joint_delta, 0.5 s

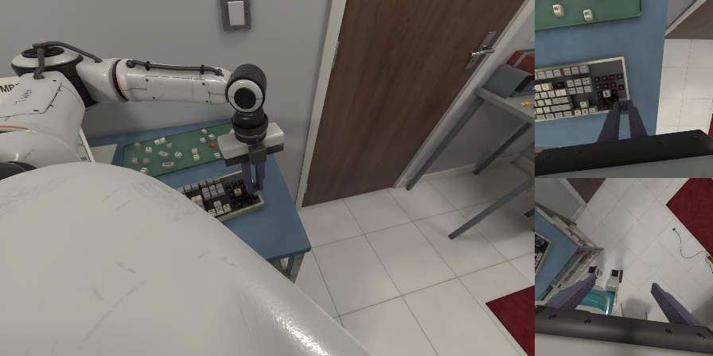R joints 160 40 -116 100 -36 106 -125, 314 -200 1265, 0 0 -100, 0 -100 0, 128. L joints 85 71 -89 124 87 -88 117, 365 303 913, 0 0 -100, 91 -42 0, 17. Torso joints 371. Base. Head 41 49. Camera 129 52 1337, 50 44 -75, 66 -75 0

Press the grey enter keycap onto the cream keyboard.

L470499485502463530506492 B500500500
